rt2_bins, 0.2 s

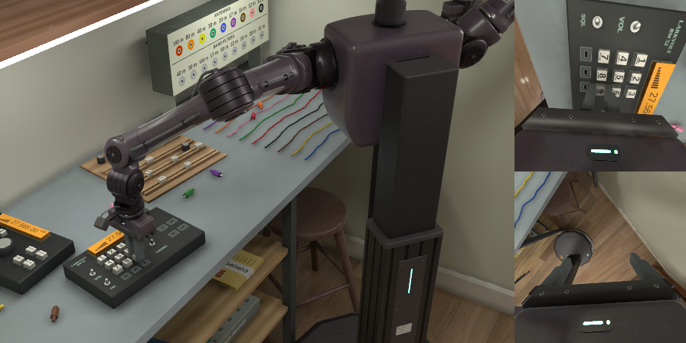R 325 -394 329, 0 0 -100, 0 -100 0, 110. L -4 663 56, 0 1 -100, 84 55 0, 15. Base. Camera -1244 736 1038, 81 -25 -53, -31 -95 -3

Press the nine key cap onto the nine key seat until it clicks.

0 128 128 128 128 128 128 0 128 128 129 128 128 128 185 128 128 128
